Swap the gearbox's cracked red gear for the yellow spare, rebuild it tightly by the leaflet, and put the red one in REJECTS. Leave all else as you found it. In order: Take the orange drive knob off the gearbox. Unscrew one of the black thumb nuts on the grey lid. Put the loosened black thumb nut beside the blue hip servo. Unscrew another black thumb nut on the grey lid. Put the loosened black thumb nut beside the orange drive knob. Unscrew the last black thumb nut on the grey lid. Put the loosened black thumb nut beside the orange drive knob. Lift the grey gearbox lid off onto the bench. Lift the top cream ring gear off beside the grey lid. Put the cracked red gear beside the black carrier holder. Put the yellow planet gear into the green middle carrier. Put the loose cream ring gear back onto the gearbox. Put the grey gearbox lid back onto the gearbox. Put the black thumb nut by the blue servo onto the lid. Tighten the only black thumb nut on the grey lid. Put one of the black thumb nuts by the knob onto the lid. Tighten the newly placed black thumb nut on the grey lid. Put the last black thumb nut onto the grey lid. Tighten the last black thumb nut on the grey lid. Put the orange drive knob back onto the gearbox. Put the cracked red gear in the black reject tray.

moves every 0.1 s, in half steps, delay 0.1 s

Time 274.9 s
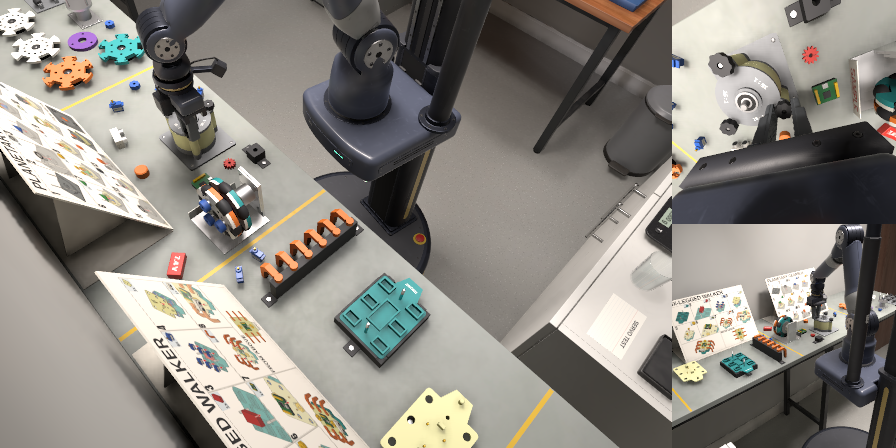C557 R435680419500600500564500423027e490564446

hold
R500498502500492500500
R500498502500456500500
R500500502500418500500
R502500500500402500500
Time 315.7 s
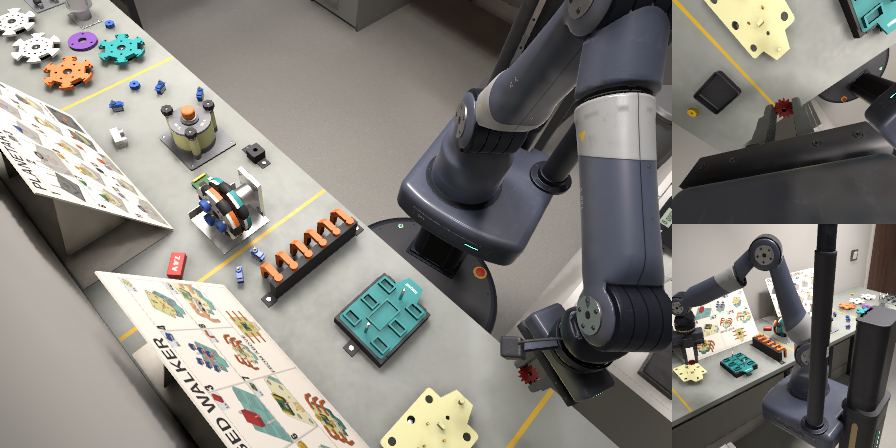C557 R581665294500600500462500592025e579564368

B500500500
R503502495
R505504487
R507508474
R511514457
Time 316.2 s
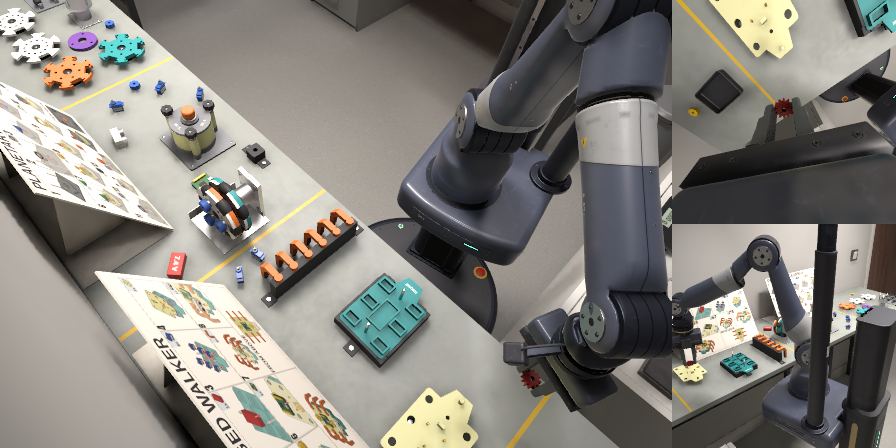C557 R581665292500600500462500592025e580564366

R518520439
R521526424
R522530418500502500500
R522532418
R522534420
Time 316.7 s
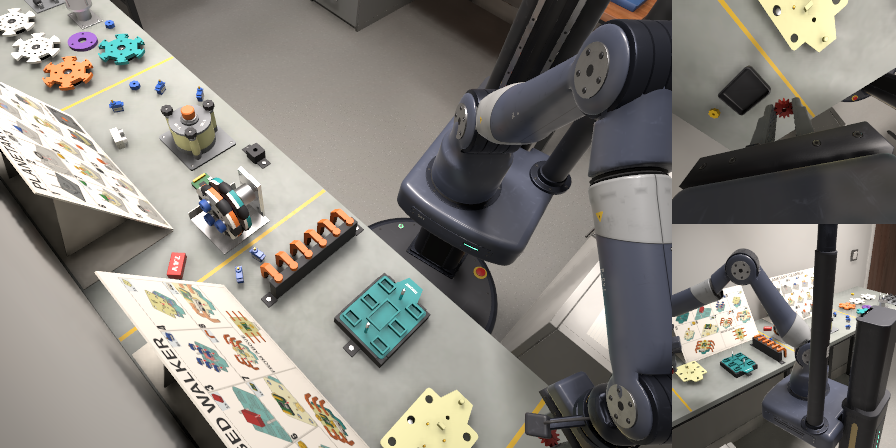C557 R587672273500600501463499593025e582574349

R521534424498502498500
R517534437
R513532454
R507526476
R502520491498500500500
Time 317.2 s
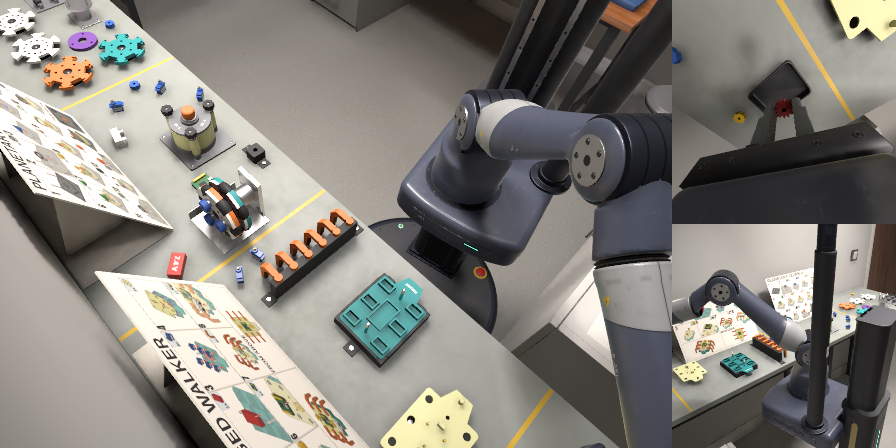C557 R592682255500600501464499593025e585590333

R500512500
R500506502
hold
hold
R498498502
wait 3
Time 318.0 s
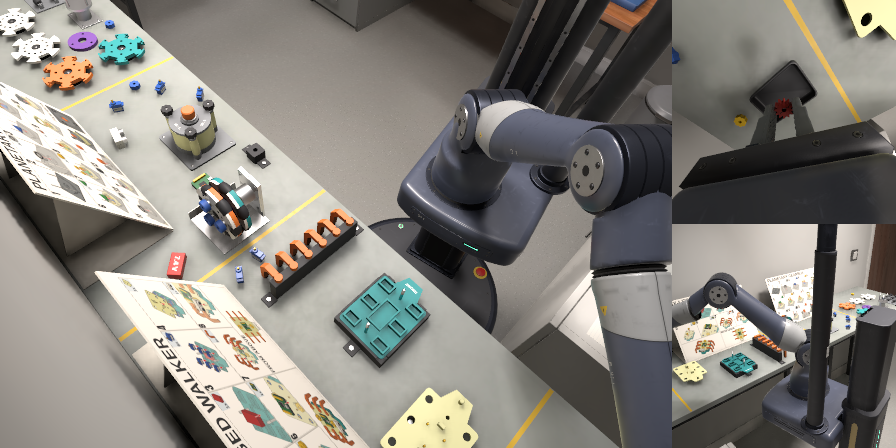C557 R592685254500600500464500593025e585592331

R500504502
R500514502
R500530502
R500544502
R500544502
R500538502
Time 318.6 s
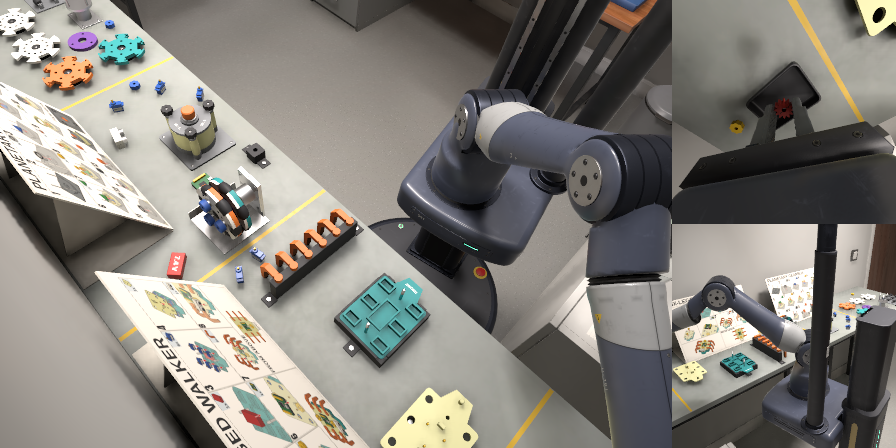C557 R592691254500600500464500593025e585595329

R500528502
R500518502
R500510502
R498506502
hold
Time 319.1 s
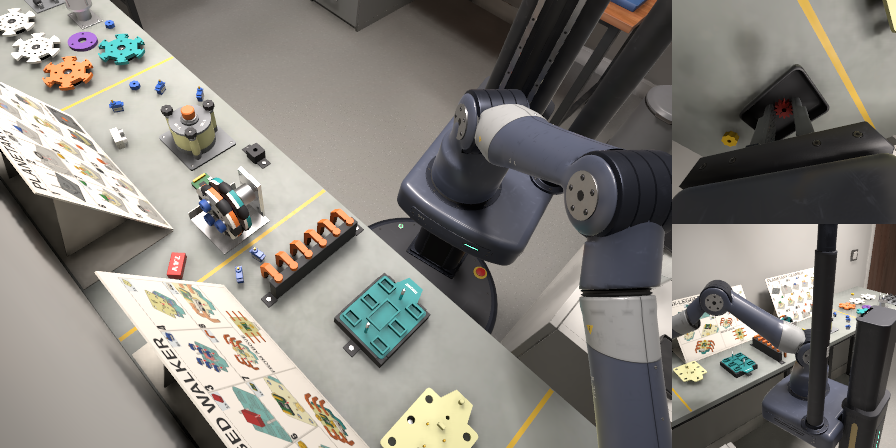C557 R592698254500600500464500593025e586598327

hold
R498502502
R498498502500500500510
R498498502500500500507
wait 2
R500496502
R500490502
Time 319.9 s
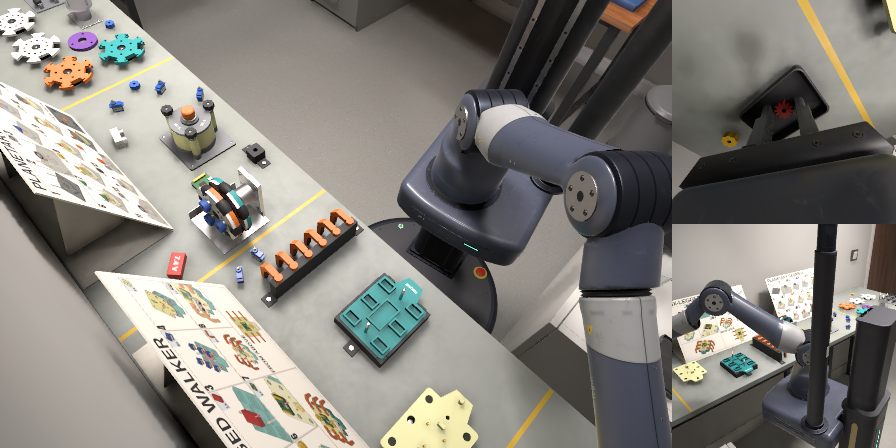C557 R592698254500600500464500593032e586598327

R500482502500500500540
R499466504500500500540
R499446506500500500540
R499428515498500500539
R497420525
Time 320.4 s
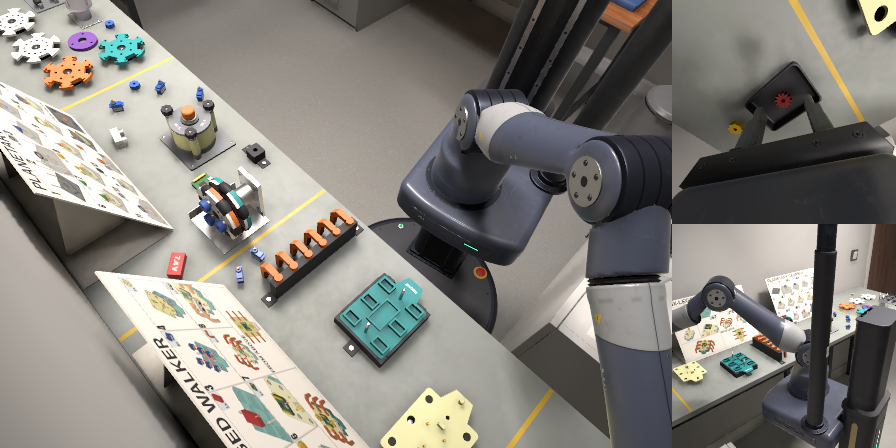C557 R592689255500600500464500593059e585595330

R498424529
R497436527
R498454521
R499468515
R498484511
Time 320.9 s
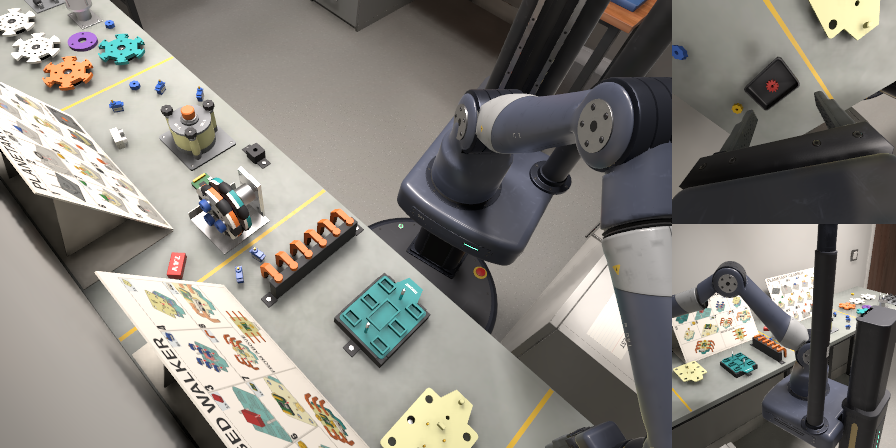C557 R592672261500600499464501593085e585583339

R499490506
hold
hold
hold
R498498502
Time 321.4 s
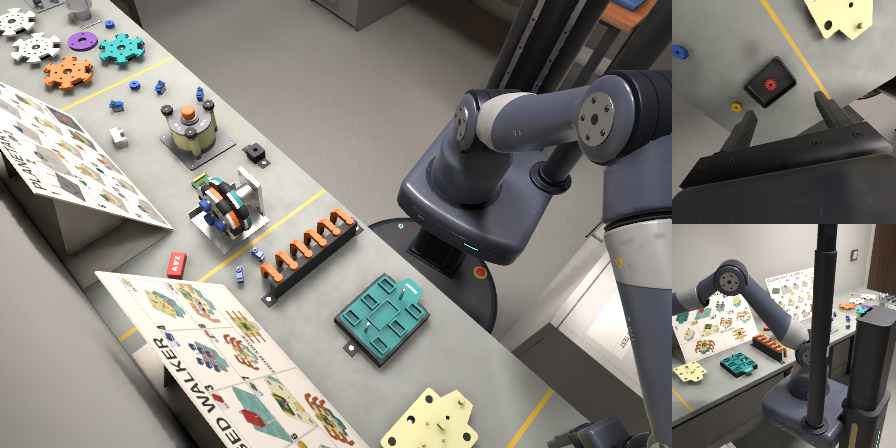C557 R592670261500600500464500593085e585582340

hold
hold
hold
hold
hold
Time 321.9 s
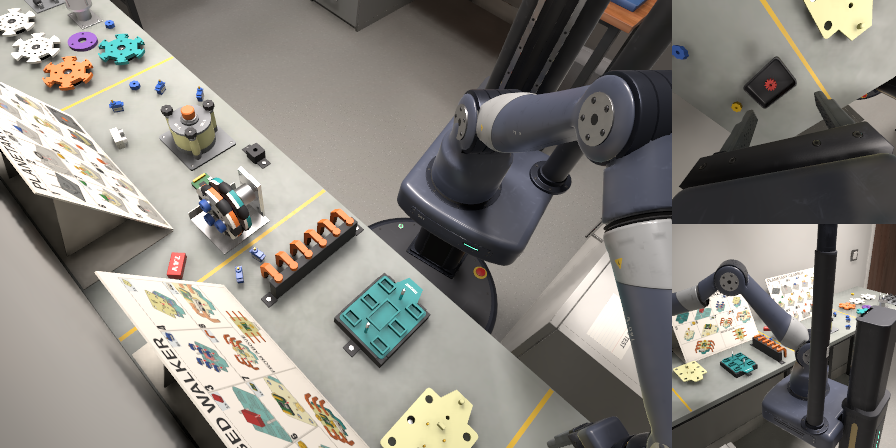C557 R592670261500600500464500593085e585582340

done
